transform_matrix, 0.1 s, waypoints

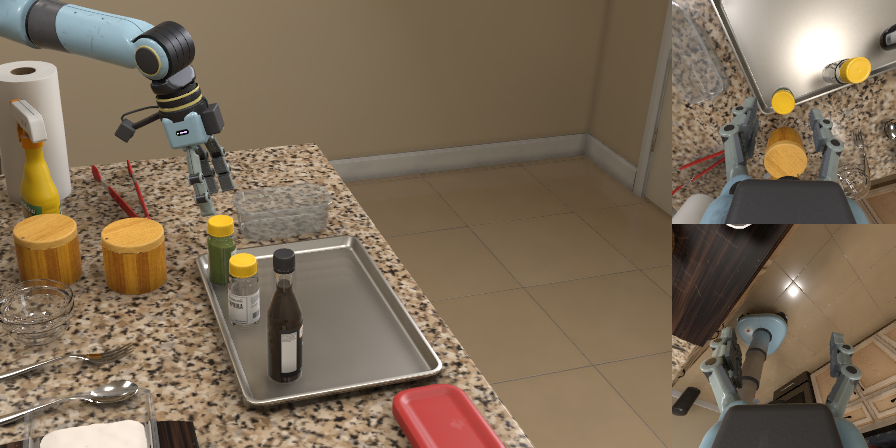R 516 -241 185, 0 0 -100, 0 -100 0, 104. L 416 532 143, 25 10 -96, 38 -93 1, 66. Camera 1147 -500 774, -40 79 -47, 88 47 2
right matrix: 1.000 0.000 -0.001 0.516 0.000 -1.000 0.000 -0.241 -0.001 0.000 -1.000 0.185; gripper: 0.104
left matrix: 0.891 0.378 0.252 0.416 0.365 -0.926 0.097 0.532 0.270 0.005 -0.963 0.143; gripper: 0.066

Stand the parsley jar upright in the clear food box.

right matrix: 1.000 0.000 0.000 0.515 0.000 -1.000 0.000 -0.241 0.000 0.000 -1.000 0.186
left matrix: 0.890 0.379 0.252 0.420 0.366 -0.925 0.097 0.534 0.270 0.006 -0.963 0.122
